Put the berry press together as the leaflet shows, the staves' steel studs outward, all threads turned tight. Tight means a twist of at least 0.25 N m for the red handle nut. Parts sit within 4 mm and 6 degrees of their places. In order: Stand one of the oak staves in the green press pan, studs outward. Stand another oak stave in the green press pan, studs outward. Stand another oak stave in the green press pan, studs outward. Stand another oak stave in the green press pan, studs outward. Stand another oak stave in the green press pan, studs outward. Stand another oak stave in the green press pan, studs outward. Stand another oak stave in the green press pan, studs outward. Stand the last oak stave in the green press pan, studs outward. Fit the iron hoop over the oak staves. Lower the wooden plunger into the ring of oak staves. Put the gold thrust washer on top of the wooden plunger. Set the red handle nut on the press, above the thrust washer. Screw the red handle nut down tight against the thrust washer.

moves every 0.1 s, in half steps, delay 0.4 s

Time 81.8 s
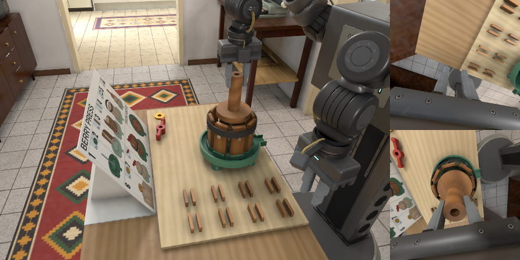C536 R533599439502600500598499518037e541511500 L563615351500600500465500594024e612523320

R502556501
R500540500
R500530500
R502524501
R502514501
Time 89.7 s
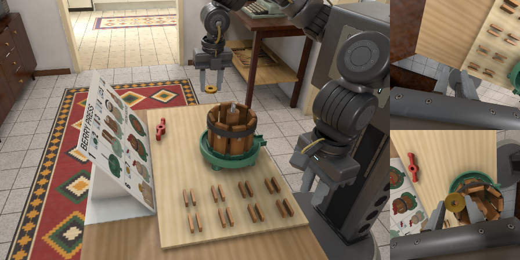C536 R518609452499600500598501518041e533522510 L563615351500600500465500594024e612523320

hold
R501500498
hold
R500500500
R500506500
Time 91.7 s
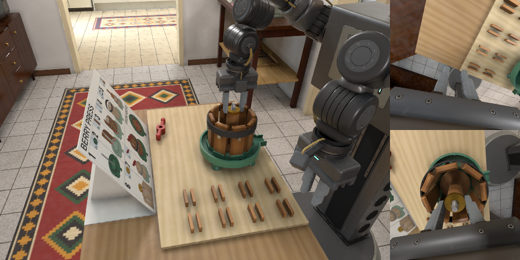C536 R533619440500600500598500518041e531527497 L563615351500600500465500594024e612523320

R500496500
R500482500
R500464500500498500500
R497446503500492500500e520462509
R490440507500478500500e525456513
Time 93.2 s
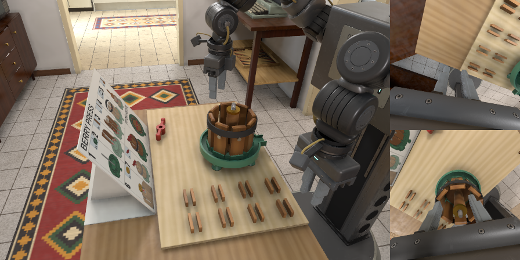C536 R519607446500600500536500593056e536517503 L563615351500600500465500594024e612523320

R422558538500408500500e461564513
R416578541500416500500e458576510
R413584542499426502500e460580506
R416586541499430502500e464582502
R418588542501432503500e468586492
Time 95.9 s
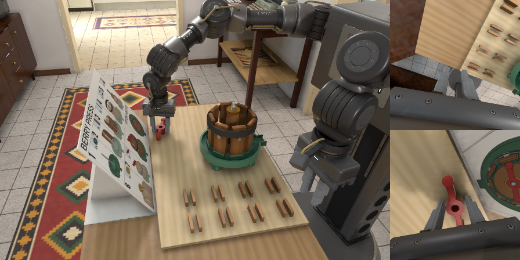C536 R471662470500600500400500509035e519567502 L563615351500600500465500594024e612523320

R500462500
R500426500
R505396498
R519380491500496500500
R539384480501490498500
R561398470501484498500
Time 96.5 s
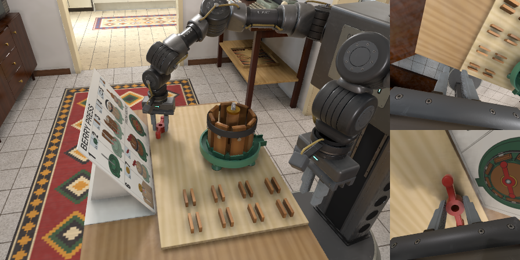C536 R471658470500600500400500509034e519565502 L563615351500600500465500594024e612523320

R581412460498480499500
R592424456500476500500e526430516
R597430454501476498500e528430501
R601430451501474498500e528434495
R602434449499474497500e535430489
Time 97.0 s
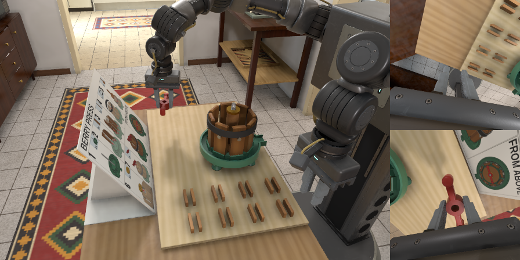C536 R479630466500600500400500503034e523545507 L563615351500600500465500594024e612523320

R606452449499476497500e532442482
R610468448501476498500e524460476
R606486449500480500500e516478470
R596500451500484500500e510488467
R574506463499490497500e505496469
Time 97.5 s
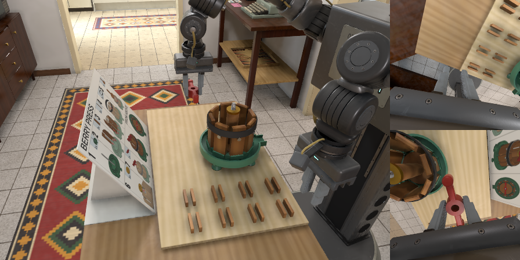C536 R504611453500600500402500480034e530527508 L563615351500600500465500594024e612523320

R548508475
R525506489
R507502499500500500500
hold
hold
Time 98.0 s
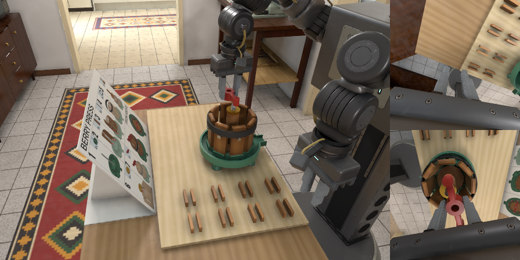C536 R530608441499600500406499465034e534520501 L563615351500600500465500594024e612523320

R501502498
R501508498
R501512498
R500512500
R502510501
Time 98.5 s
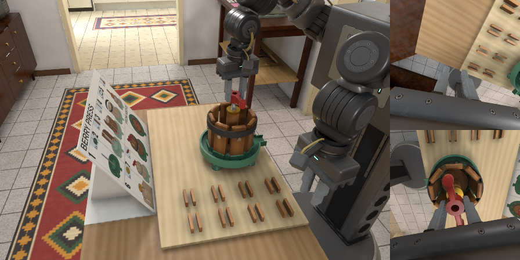C536 R533609440500600500407500464034e534521499 L563615351500600500465500594024e612523320

R502508501500502500500
R500504500499518502500
R500502500500538500500
R500502500500566500500
R500502500499592502500
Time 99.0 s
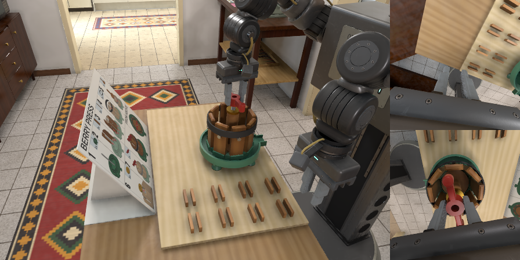C536 R533612440501600500407501464034e533522498 L563615351500600500465500594024e612523320

R500502500499606502500e494510499
R500502500500608500500e498504499
R502502501500608500500e505492498
R502502501499608502500
R502502501500608500500
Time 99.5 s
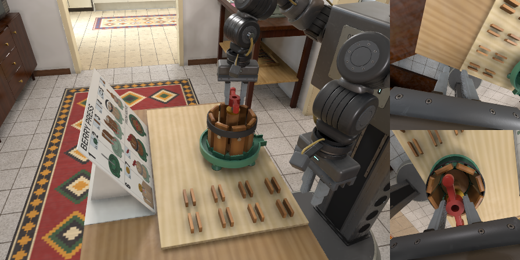C536 R533612439500600500400500510034e532525499 L563615351500600500465500594024e612523320

R502502501500608500500e495510496
R503502499500606500500e506490496
R503502499500606500500e506490496
R503502499500608500500
R503502499500608500500
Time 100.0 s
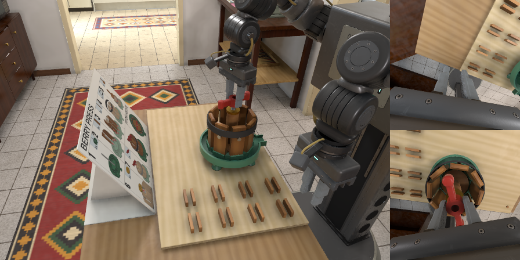C536 R532612440499600500455500589034e532525499 L563615351500600500465500594024e612523320

R503502499500606500500e501498498
R503502499500608500500e508488497
R503502499500608500500
R501502498500606500500
R501502498498606499500e496506500
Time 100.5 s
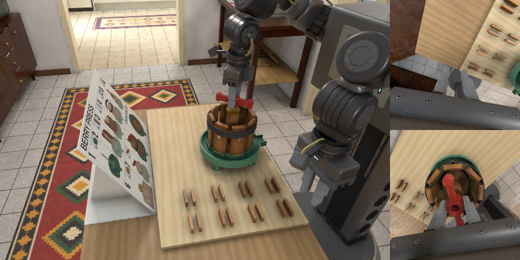C536 R533612440499600500551500586034e531526499 L563615351500600500465500594024e612523320

R501502498497606501500e505490498
R501502498499606502500
R501502498500600500500e497506501
R501502498500578500500
R499502497500554500500
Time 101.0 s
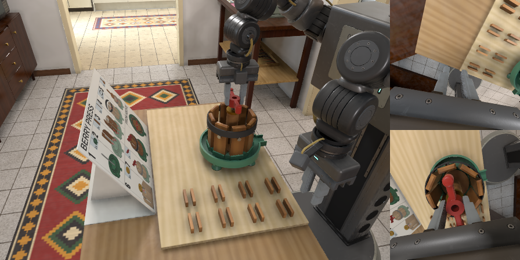C536 R533613440500600500600500504034e532525499 L563615351500600500465500594024e612523320

R499500497500528500500
hold
hold
R499502497500498500512
hold
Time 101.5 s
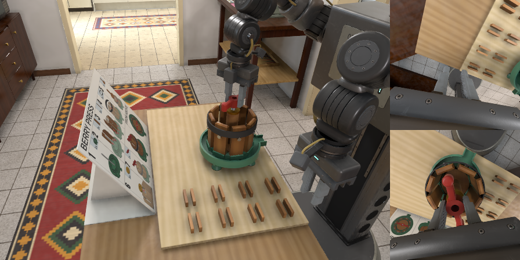C536 R533613440500600500573500431034e531526499 L563615351500600500465500594024e612523320

R500502500500500500500
hold
R499496502
R499486502
R500474500
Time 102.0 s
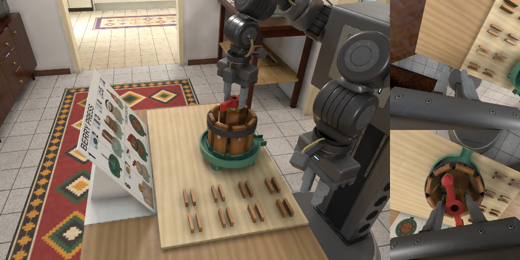C536 R533613440500600500570500429046e531526499 L563615351500600500465500594024e612523320

R504462495
R508458486500500500460
R516472468500500500460
R523492453500500500460e514490454
R519518458e506504457
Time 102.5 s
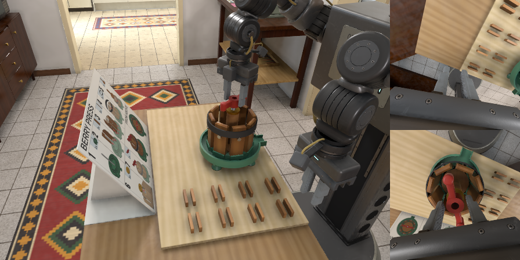C536 R533610440500600500570500429046e532525499 L563615351500600500465500594024e612523320

R510532472
R504536486
R496530494500498500500
R482516496500490500500
R467504496500484500500
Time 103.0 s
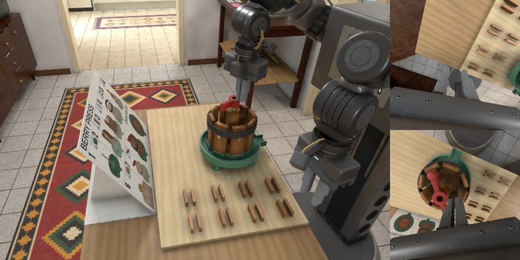C536 R537606431500600500570500429000e535521492 L563615351500600500465500594024e612523320

R448500503500480500500
R436502515499480502500
R441502539497480501500
R458500560500480500500e493494556
R485500574500480500500e497488566
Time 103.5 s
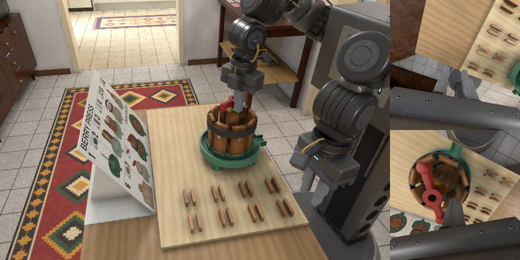C536 R533612429500600500574500433000e533525488 L563615351500600500465500594024e612523320

R509500574499480502500
R535500564502480501500
R555500549502480501500
R569500522500480500500
R577500499500480500500
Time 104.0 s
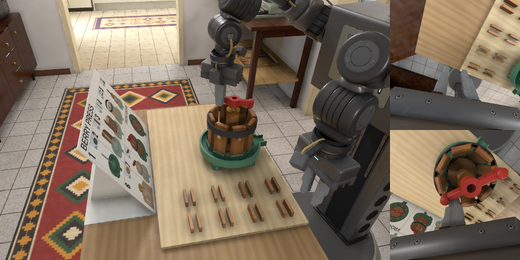C536 R522612440500600500586500448000e532525499 L563615351500600500465500594024e612523320

R569500474501480498500
R553500449501480498500e510488439
R531502431501480498500e511490426
R507502424501480498500
R481500430500480500500
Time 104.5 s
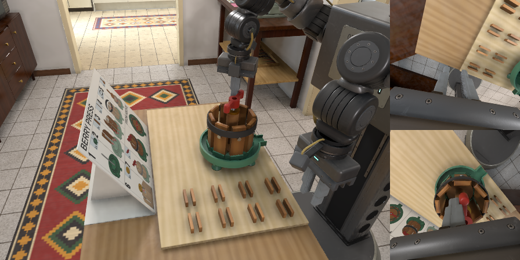C536 R536613450499600499594501465000e532523509 L563615351500600500465500594024e612523320

R456500441500480500500
R436502463500480500500
R429502484497478501500
R429502512497480501500
R436500540497480501500
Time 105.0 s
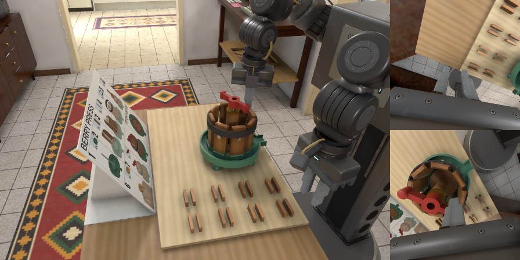C536 R542613433500600501599500484000e535522491 L563615351500600500465500594024e612523320

R455500561499480502500e494492552
R477502571499480502500e498488563
R507502573500480500500
R532500567500480500500
R554500550500480500500
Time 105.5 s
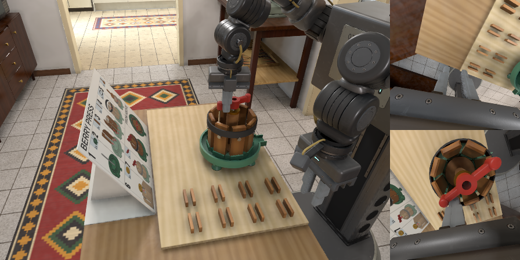C536 R524613432500600500600500503000e533524491 L563615351500600500465500594024e612523320

R566500534502480501500
R573500504502480501500
R570500476502480501500e511484465
R557500451501480498500e513486442
R540500435501480498500
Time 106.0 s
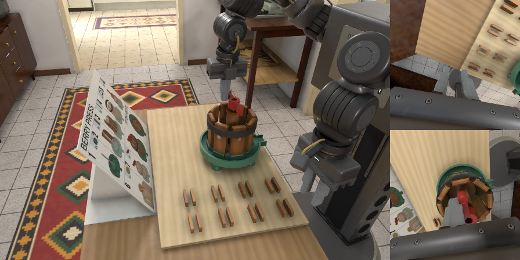C536 R528614449500600499598501522000e533522508 L563615351500600500465500594024e612523320

R511500426500480500500
R484502427500480500500
R459502440498480499500
R443502457498480499500
R429500482500480500500
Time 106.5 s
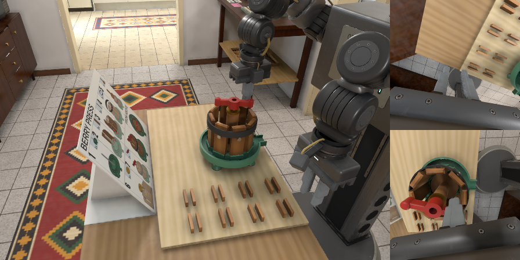C536 R543614442499600500592501540000e536519498 L563615351500600500465500594024e612523320

R426500509500480500500e498502505
R433500534497480501500
R450502554499480502500
R474502569499480502500
R499500576499480502500
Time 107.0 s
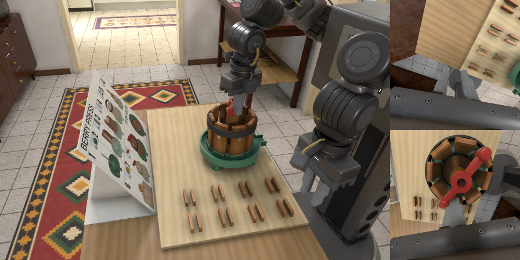C536 R532614429500600501583500556000e536521487 L563615351500600500465500594024e612523320

R526500570500480500500
R548502559500480500500e508482552
R566502534502480501500
R576500507502480501500
R572500480502480501500
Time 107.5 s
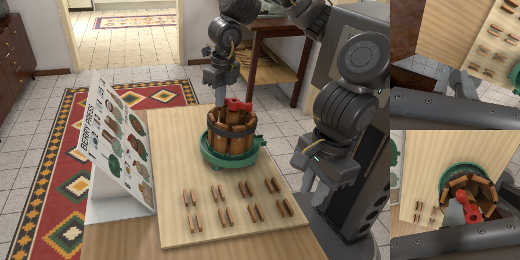C536 R522614442499600500571501571000e534521500 L563615351500600500465500594024e612523320

R563500458501480498500
R540500439501480498500
R515500426500480500500e511500431
R489502425498480499500e511504437
R467500435498480499500
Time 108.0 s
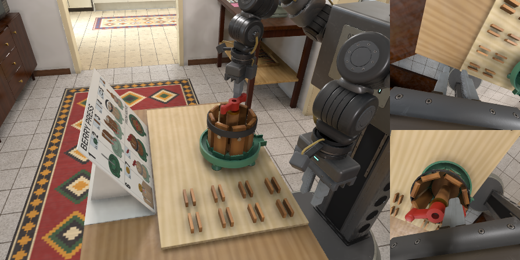C536 R538615449498600500556501583000e536517504 L563615351500600500465500594024e612523320

R443500455500480500500
R428502479500480500500
R425502502498480499500
R432502525497480501500
R456500540499480502500
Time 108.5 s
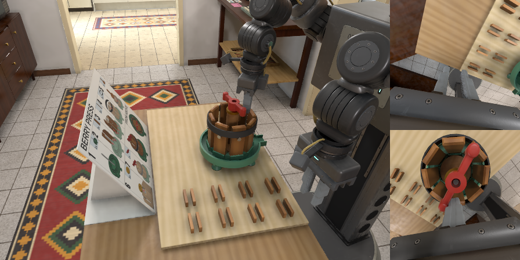C536 R540615431499600500539500592000e539517488 L563615351500600500465500594024e612523320

R479500543499482502500
R491500525499488502500
hold
R500500500
hold
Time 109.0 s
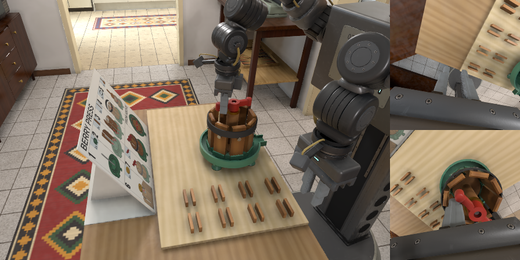C536 R524615433500600500521500598000e537520490 L563615351500600500465500594024e612523320

R499496502
R499484502e509486500
R502472501500500500540e514478502
R514466502500500500540e516476507
R527466508501500498540
